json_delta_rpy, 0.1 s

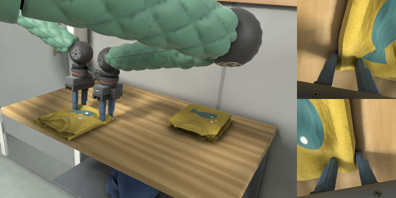R 674 -27 838, -11 -1 -99, 99 1 -11, 33. L 677 117 838, -10 0 -99, -99 0 10, 33. Base. Camera -14 -658 1283, 78 51 -37, 56 -82 5

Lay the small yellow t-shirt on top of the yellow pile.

{"right": {"position": {"x": -0.7, "y": 0.0, "z": 0.1}, "grip": 0.29}, "left": {"position": {"x": -0.9, "y": 0.1, "z": 0.1}, "grip": 0.29}}
